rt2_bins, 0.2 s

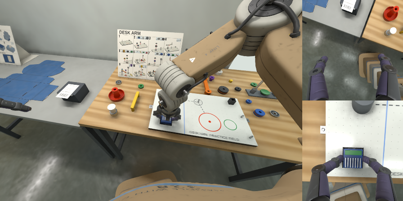R 371 -154 857, 27 -12 -96, -39 -92 0, 45, tips 0 -30 145, 0 31 146. L 356 357 1079, 29 0 -96, 0 -100 0, 126, tips 0 75 146, 0 -74 147. Base. Head -13 49. Camera 100 -15 1321, 64 -15 -75, -22 -98 0

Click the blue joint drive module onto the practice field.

0 128 128 128 128 128 128 152 128 123 128 128 134 128 128 128 128 128 128 128 0 128 128 128 128 128 128 128 128 128 128 128
